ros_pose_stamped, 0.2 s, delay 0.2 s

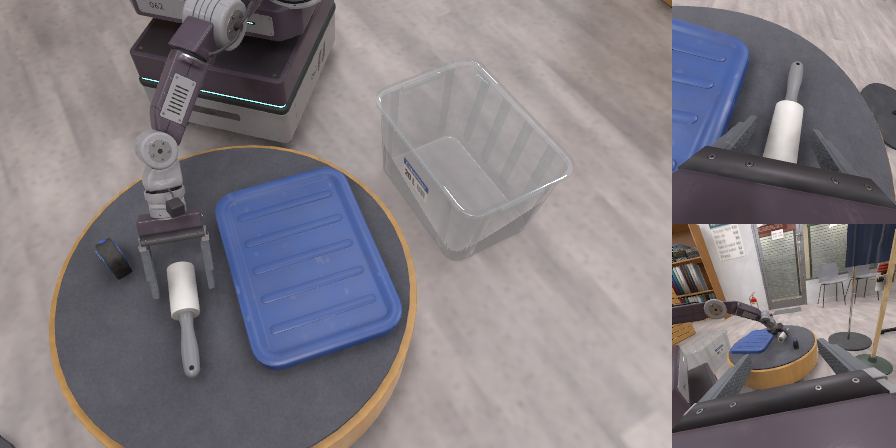R 324 -367 450, 63 75 -18, 77 -63 7, 110. L 724 172 191, 58 26 -77, 51 -85 10, 90. Camera 1080 584 1126, -51 -16 -84, -28 96 -1
right_pose: {position: {x: 0.3240, y: -0.3673, z: 0.4505}, orientation: {x: -0.685, y: -0.350, z: -0.587, w: 0.251}}
right_gripper: {position: 0.1100}
left_pose: {position: {x: 0.7241, y: 0.1720, z: 0.1909}, orientation: {x: -0.902, y: -0.268, z: -0.336, w: 0.046}}
left_gripper: {position: 0.0900}

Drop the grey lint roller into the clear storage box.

right_pose: {position: {x: 0.3240, y: -0.3671, z: 0.4506}, orientation: {x: -0.685, y: -0.350, z: -0.588, w: 0.251}}
left_pose: {position: {x: 0.7310, y: 0.1740, z: 0.1808}, orientation: {x: -0.901, y: -0.267, z: -0.339, w: 0.044}}
